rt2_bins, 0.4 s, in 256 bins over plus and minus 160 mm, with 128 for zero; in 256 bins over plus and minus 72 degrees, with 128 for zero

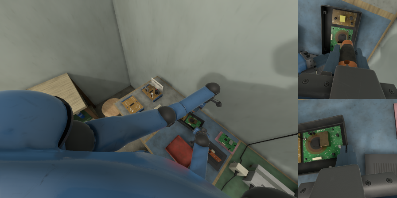R 448 -290 845, 62 -25 -74, -38 -92 -1, 2. L 549 -208 970, 0 0 -100, 92 -40 0, 33. Base. Camera 98 22 1622, 54 17 -83, 30 -95 0

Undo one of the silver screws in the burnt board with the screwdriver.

0 128 128 128 128 128 128 254 128 129 128 128 128 41 193 128 128 128
